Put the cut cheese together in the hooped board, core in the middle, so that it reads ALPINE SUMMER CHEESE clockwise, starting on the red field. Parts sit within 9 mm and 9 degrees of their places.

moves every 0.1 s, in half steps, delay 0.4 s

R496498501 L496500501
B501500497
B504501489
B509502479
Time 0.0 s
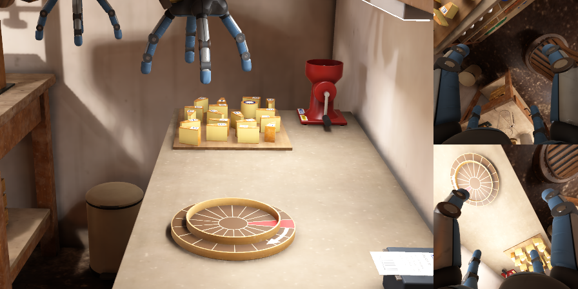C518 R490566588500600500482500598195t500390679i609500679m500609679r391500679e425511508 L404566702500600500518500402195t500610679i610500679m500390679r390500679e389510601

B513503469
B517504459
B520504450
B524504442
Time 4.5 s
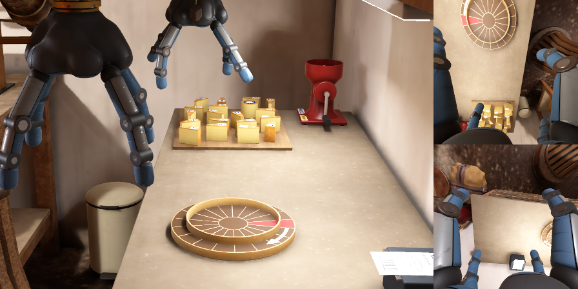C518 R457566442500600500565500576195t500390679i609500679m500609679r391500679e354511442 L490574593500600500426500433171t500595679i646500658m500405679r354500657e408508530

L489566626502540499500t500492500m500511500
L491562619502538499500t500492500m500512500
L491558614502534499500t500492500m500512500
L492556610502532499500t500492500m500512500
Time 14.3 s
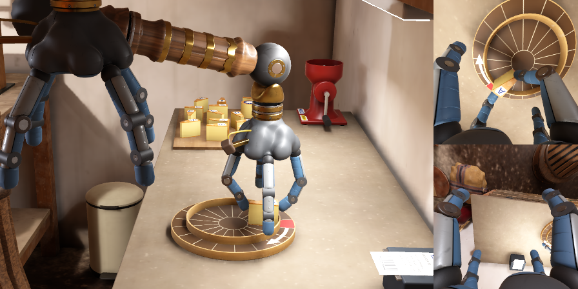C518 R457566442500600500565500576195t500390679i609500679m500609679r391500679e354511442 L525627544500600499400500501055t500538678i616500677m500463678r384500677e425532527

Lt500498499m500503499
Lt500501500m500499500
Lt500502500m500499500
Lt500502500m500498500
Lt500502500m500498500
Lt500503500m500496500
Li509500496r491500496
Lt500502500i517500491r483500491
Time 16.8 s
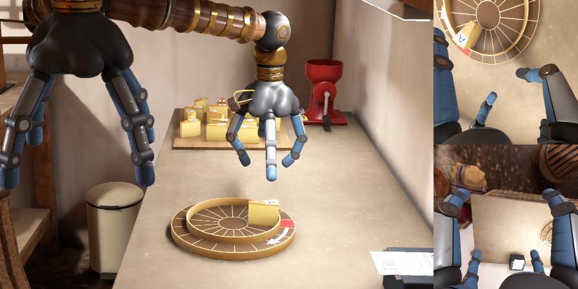C518 R457566442500600500565500576195t500390679i609500679m500609679r391500679e354511442 L530616586500600499400500501068t500544679i645500659m500456679r354500657e444523535

L514498630e585508558
L514498630e585510565
L514500630e582512570
L513498628e577510574
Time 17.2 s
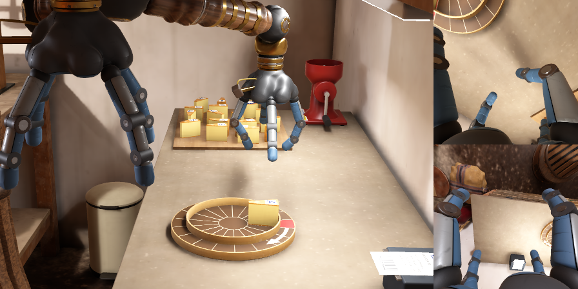C518 R458566442500600500565500576195t500390679i609500679m500609679r391500679e354511442 L533616614500600499400500501068t500544679i646500658m500456679r354500657e463522546

L513498628502500499500e576512582
L513498628e571510586
L511500629e565510590
L513500628e560512594
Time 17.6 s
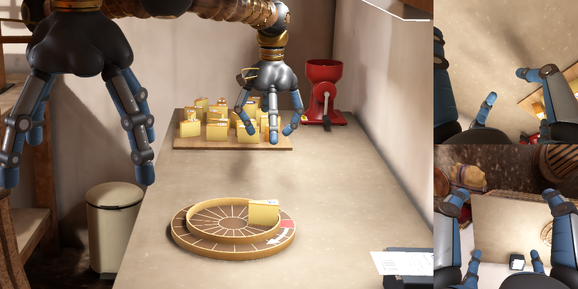C518 R458566443500600500565500576195t500390679i609500679m500609679r391500679e354511442 L536616643500600499400500501068t500544679i646500658m500456679r354500657e482523562

L513498628e556516599
L510498627e549514604
L512500625e543516604
L510506615502502499500e534518598
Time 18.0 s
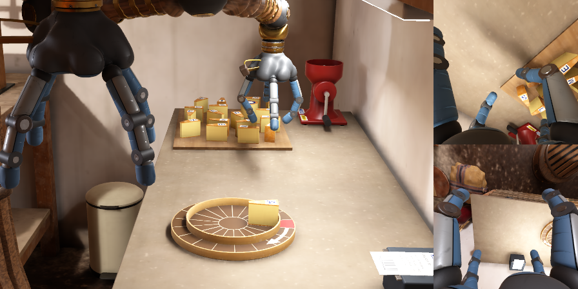C518 R458565443500600500565500576195t500390679i609500679m500609679r391500679e354511442 L540616672500600500400500501068t500544679i646500658m500456679r354500657e497525584

L507514599
L504522564501500497500
L502524531
L499514509
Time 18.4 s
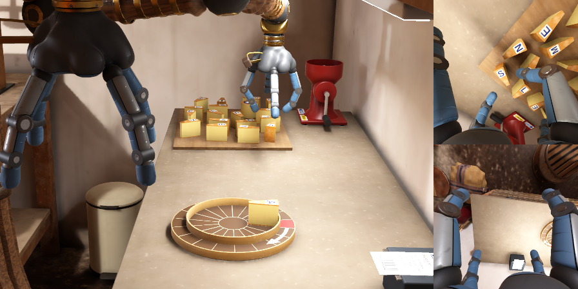C518 R458565443500600500565500576195t500390679i609500679m500609679r391500679e354511442 L543617703499600499400499502068t500544679i646500658m500456679r354500657e507527608

L498502501
hold
hold
hold
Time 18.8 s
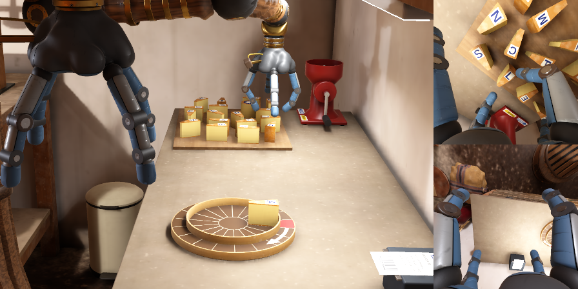C518 R458565443500600500565500576195t500390679i609500679m500609679r391500679e354511442 L544622713500600499400500502068t500544679i646500658m500456679r354500657e510532617

hold
L495496497
L494496496
hold
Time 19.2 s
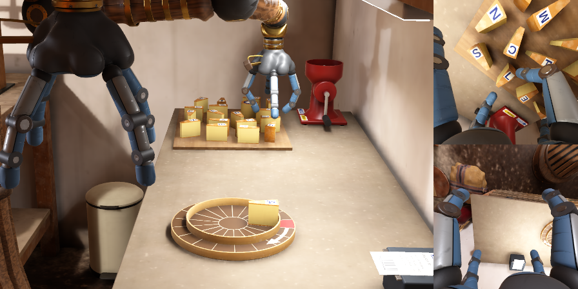C518 R458565443500600500565500576195t500390679i609500679m500609679r391500679e354511442 L544622713500600500400500502068t500544679i646500658m500456679r354500657e510532617

hold
hold
L497510499
L497522499
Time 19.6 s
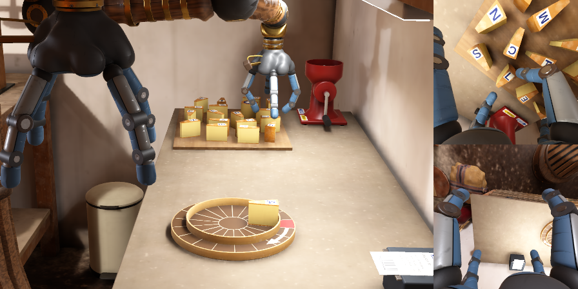C518 R458565443500600500565500576195t500390679i609500679m500609679r391500679e354511442 L544622712500600500400500502068t500544679i646500658m500456679r354500657e510532616

L497526499
L497524499e502514499
L497518499e500506500
L498510501
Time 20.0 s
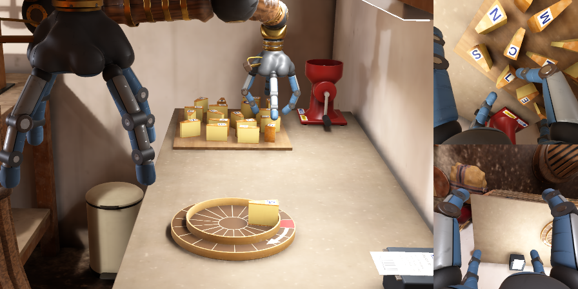C518 R458565443500600500565500576195t500390679i609500679m500609679r391500679e354511442 L544625712500600500400500502068t500544679i646500658m500456679r354500657e510533616

hold
hold
L497498499
hold
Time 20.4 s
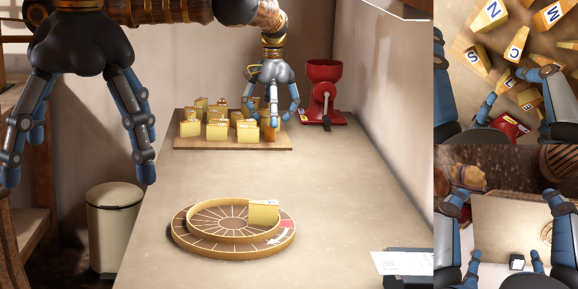C518 R458566443500600500565500576195t500390679i609500679m500609679r391500679e354512442 L544629712500600500400500502068t500544679i646500658m500456679r354500657e510535617

Lt500498500m500503500
Lt500496500m500505500
Lt500496500m500505500
Lt500496500m500505500
Lt500496500m500505500
Lt500501500m500501500
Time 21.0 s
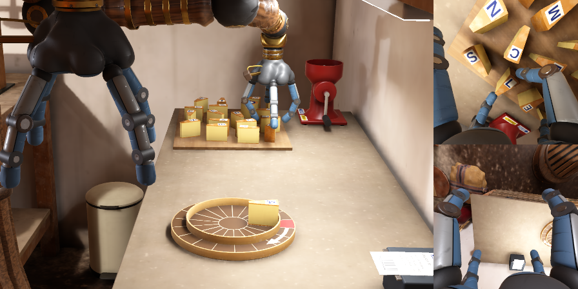C518 R458565443500600500565500576195t500390679i609500679m500609679r391500679e354511442 L544629712500600500400500502065t500542679i646500658m500457679r354500657e510535617

Lt500498499i499500501m500505498r501500501
Lt500494498i493500506m500509496r505500504
L496494499t500491497m500512495r508500506
L496480499i492500506m500511496r508500506
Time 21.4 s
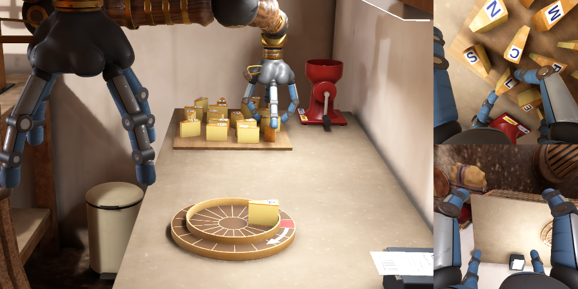C518 R458565443500600500565500576195t500390679i609500679m500609679r391500679e354511442 L544629712500600500400500502058t500540679i646500658m500462679r354500657e510535617

L498460501t500492497i492500506m500511496r508500506
L498434501i492500506r508500505
L495418497i492500505r508500505e495460491
L494424487500494500500i492500505r508500505e493460485
L494442470500486500500i492500505r506500504e490472470
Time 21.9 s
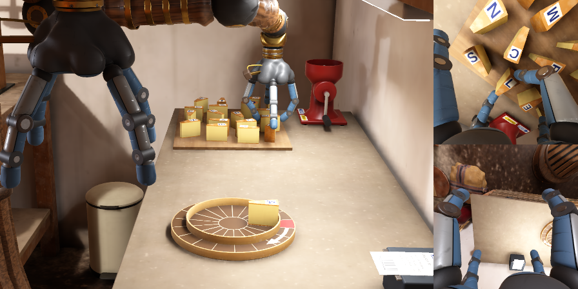C518 R458565443500600500565500576195t500390679i609500679m500609679r391500679e354511442 L544626712500600500400500502055t500538679i637500664m500463678r362500664e510533616

L490470438501472502500i492500505r506500504e482486439
L487488403500456500500i492500504r506500504e474498409
L484496381500446500500r507500504e464502392
L483498373500442500500i496500502r507500504e457506390
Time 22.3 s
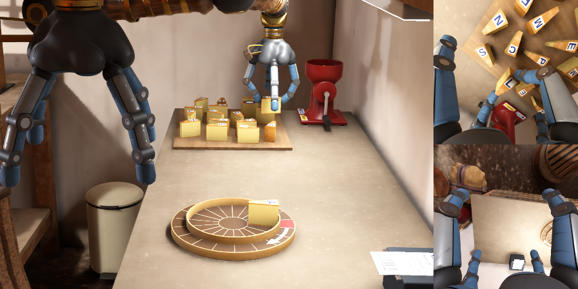C518 R458565443500600500565500576195t500390679i609500679m500609679r391500679e354511441 L544611710501600500400501499055t500538679i628500671m500463678r372500670e508525612

L483498371498440501500i496500501r506500503e448506389
L483498371498440501500e441506391
L483498371498440501500e437510399
L483498371499442503500e429510399
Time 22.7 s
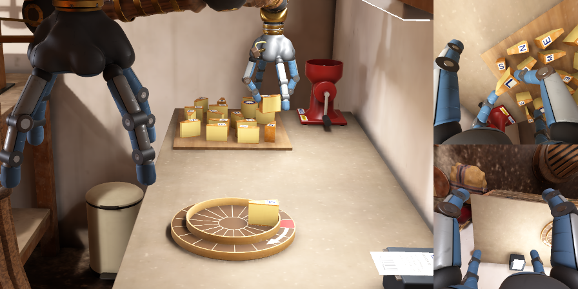C518 R458566443500600500565500576195t500390679i609500679m500609679r391500679e354511442 L541608688501600501407501464055t500538679i619500676m500463678r379500674e500524589

L483498371499442503500e425508407
L483498371498440501500e421510412
L483498373498440501500e419512419
L483498373498440501500e417510428
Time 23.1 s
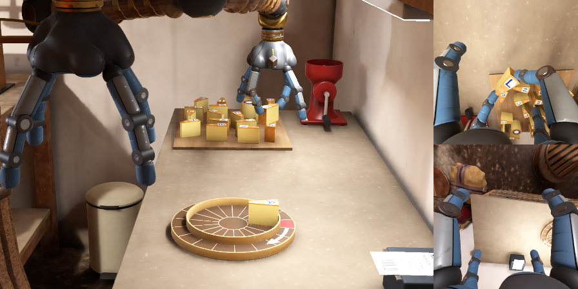C518 R458565443500600500565500576195t500390679i609500679m500609679r391500679e354511442 L538608659501600501433501426055t500538679i615500677m500463678r384500677e485525566

L483498373498440501500e415512433
L483498373498440501500e415516440
L483500373498440501500e418512449
L485500372500440500500e420512457
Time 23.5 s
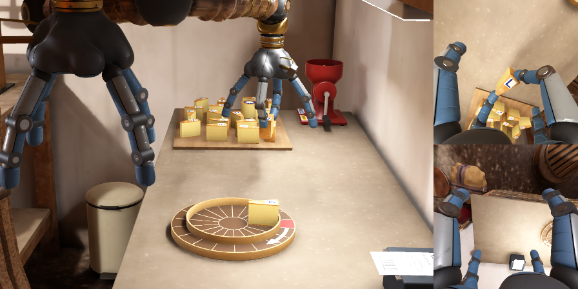C518 R458566443500600500565500576195t500390679i609500679m500609679r391500679e354511442 L534608630500600501473501404055t500538679i615500677m500463678r384500677e467527548

L486498374499440498500e422510462
L484498375497440499500e426510468
L483498373498440501500e434516473
L483498373498440501500e443516479
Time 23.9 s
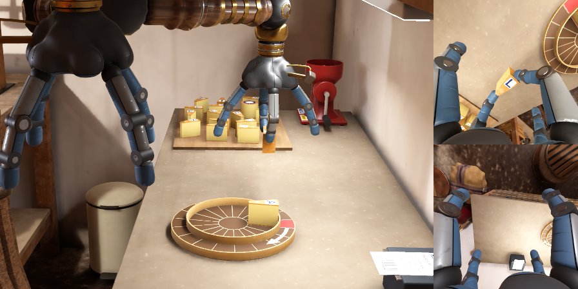C518 R458566443500600500565500576195t500390679i609500679m500609679r391500679e354511442 L531608597500600501525501403055t500538679i615500677m500463678r384500677e447530535

L486500374497440499500e444510483
L485500377497442499500e451512487
L486502387498446501500e465516490
L489506403498452501500e475512494
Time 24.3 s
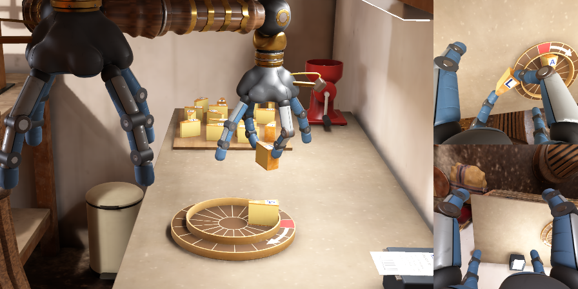C518 R457565442500600500565500576195t500390679i609500679m500609679r391500679e354511442 L528608572500600501561501421055t500538679i615500677m500463678r384500677e431532529

L494516437497468499500
L496520470497484499500
L499514492
hold
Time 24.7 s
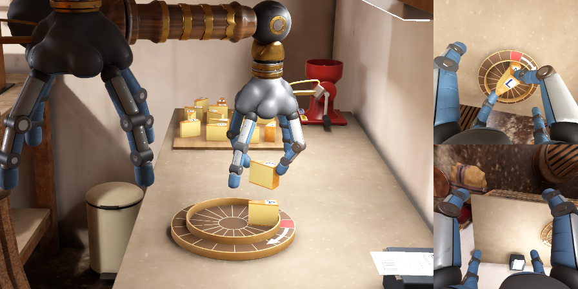C518 R457565442500600500565500576195t500390679i609500679m500609679r391500679e354511442 L524609545500600501589501454055t500538679i615500677m500463678r384500677e421535526

hold
L499498503
hold
hold
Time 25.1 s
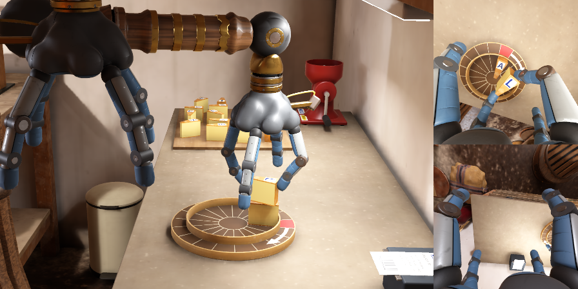C518 R458566442500600500565500576195t500390679i609500679m500609679r391500679e354511442 L524612538500600500594500465055t500538679i615500677m500463678r384500677e420537526

L502500506
hold
hold
L499498504
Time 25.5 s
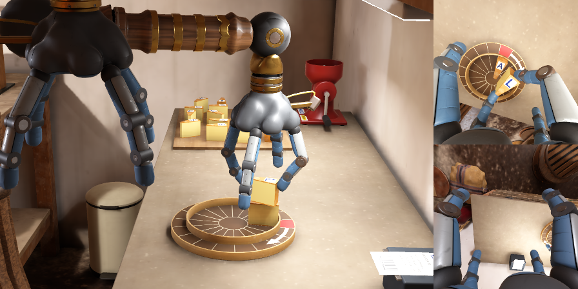C518 R457566442500600500565500576195t500390679i609500679m500609679r391500679e354511442 L524612538500600500593500464055t500538679i615500677m500463678r384500677e420537526

hold
hold
L499514503
L497528505
L497534505
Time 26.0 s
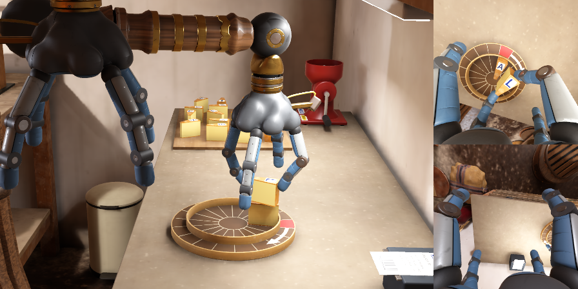C518 R457566442500600500565500576195t500390679i609500679m500609679r391500679e354511442 L524612538500600500593500464055t500538679i615500677m500463678r384500677e420537526

L499532504499500498500e506520500
L499532504e504516501
L499530504
L499526504
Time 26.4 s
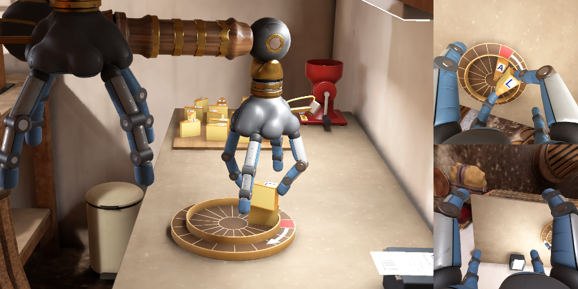C518 R457566442500600500565500576195t500390679i609500679m500609679r391500679e354511442 L524617539500600500593500464055t500538679i615500677m500463678r384500677e420540526

L502518506
L502516506
L499510504
L499504503
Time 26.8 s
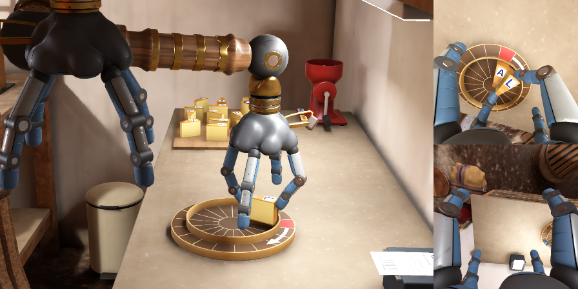C518 R457566442500600500565500576195t500390679i609500679m500609679r391500679e354511442 L524624539501600500593499464055t500538679i615500677m500463678r384500677e420543526

hold
hold
Lt500496498m500505498
Lt500499500m500501500
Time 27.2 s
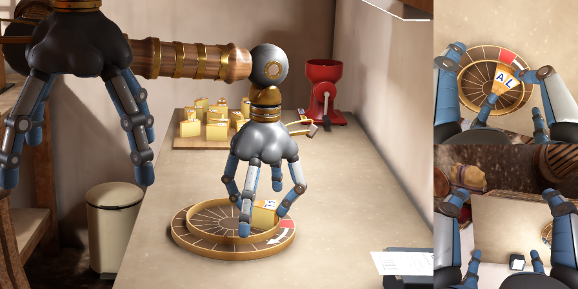C518 R457566442500600500565500576195t500390679i609500679m500609679r391500679e354511442 L524627539501600500593499464055t500538678i615500677m500463678r384500677e420545526

Lt500501500m500499500
Lt500502500m500498500
Lt500502500m500498500
Lt500503500i502500499m500497500r498500499
Lt500503500i506500498m500496500r495500497
Li518500491r484500491
Li520500488r480500488
Li518500488r481500488
L499490503i514500490m500499500r486500490
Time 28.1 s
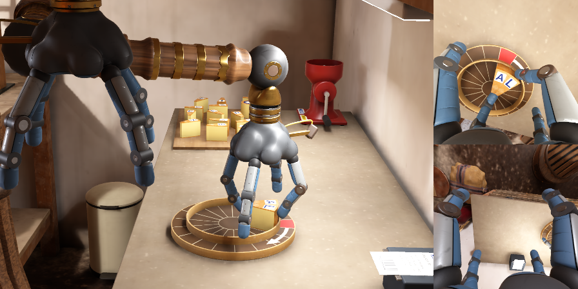C518 R457566442500600500565500576195t500390679i609500679m500609679r391500679e354511442 L524627539501600500593499464063t500542679i616500676m500459679r383500676e420545526

L499474503i509500493r491500493
L500458506500502500500i505500496
L500446513t500501500e507470502
L500452532500504500500i503500497r499500499
